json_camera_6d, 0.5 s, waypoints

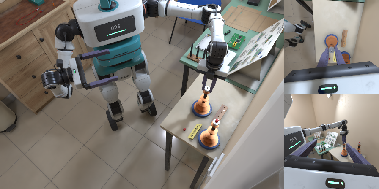R -136 -129 934, 94 -27 18, 32 88 -35, 128. L 321 -30 1056, 9 57 82, 89 32 -32, 25. Base. Camera 1074, -8 -57 -82
{"right": {"position": [-0.136, -0.129, 0.934], "rotation": [0.067, -0.391, -0.918, 0.322, 0.879, -0.351], "gripper": 0.128}, "left": {"position": [0.321, -0.030, 1.056], "rotation": [0.443, -0.757, 0.480, 0.893, 0.321, -0.316], "gripper": 0.025}, "base": [0.000, 0.000, 0.000]}

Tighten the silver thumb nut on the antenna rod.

{"right": {"position": [-0.136, -0.129, 0.934], "rotation": [0.066, -0.391, -0.918, 0.320, 0.880, -0.352], "gripper": 0.128}, "left": {"position": [0.321, -0.030, 1.056], "rotation": [0.951, -0.289, 0.106, 0.296, 0.768, -0.568], "gripper": 0.000}, "base": [0.000, 0.000, 0.000]}
